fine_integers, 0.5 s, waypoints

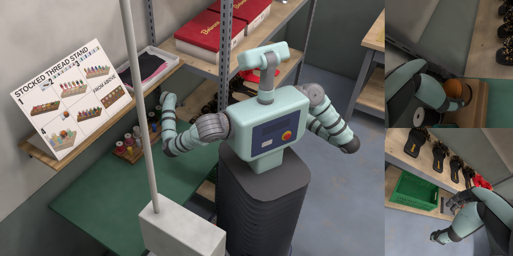R 223 -300 9, 0 0 -100, 100 1 0, 55, tips 13 5 105, 18 73 105, 3 73 106. L 571 212 70, 0 -1 -100, -98 21 0, 39, tips 14 -14 104, 18 -66 106, 4 -66 106. Base. Camera -938 770 1544, 64 -30 -71, -44 -90 -2
22337,-29988,891,-22143,-22282,-4,5540,1285,529,10467,1782,7325,10543,337,7333,10557,57130,21225,7031,19661,-24448,74,3933,1371,-1386,10439,1750,-6561,10559,365,-6599,10559,0,0,0

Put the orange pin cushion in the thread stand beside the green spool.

22320,-29985,897,-22155,-22295,-1,5575,1288,508,10465,1776,7397,10536,341,7351,10559,57129,21267,5650,19662,-24459,73,2468,1411,-2794,10171,1760,-5634,10430,318,-6078,10464,10,-17,-3
